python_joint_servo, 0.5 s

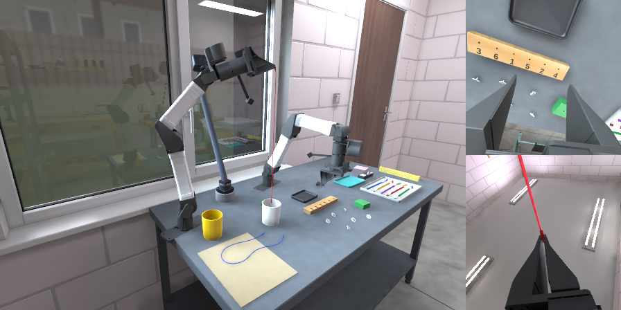R joints 54 -9 52 27 95 -4, 277 -32 628, 62 71 34, -74 67 -4, 4. L joints 1 25 74 81 91 -2, 398 295 123, 0 1 -100, 6 100 1, 75. Camera 800 -818 562, -65 71 -27, 74 67 0
right.servo_j([0.938, -0.159, 0.906, 0.477, 1.651, -0.072])
right.gripper.move(0.004)
left.servo_j([0.025, 0.432, 1.290, 1.420, 1.583, -0.031])
left.gripper.move(0.075)

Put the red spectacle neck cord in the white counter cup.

right.servo_j([0.960, -0.211, 1.032, 0.560, 1.657, -0.069])
right.gripper.move(0.000)
